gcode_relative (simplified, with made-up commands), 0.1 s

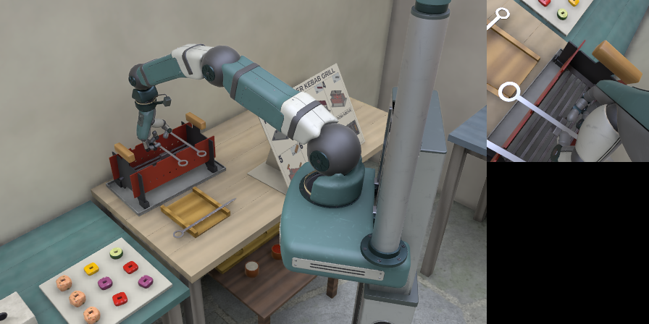R 605 -334 155, -40 -45 -80, 54 59 -60, 9, tips 17 30 107, 18 64 107, 7 43 74. Base. Camera 31 911 1042, 20 -79 -59, -97 -23 -2

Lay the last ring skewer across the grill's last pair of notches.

G91 G1 X-4.3 Y14.0 Z4.0 A0.6 B0.9 C4.9 S9.4
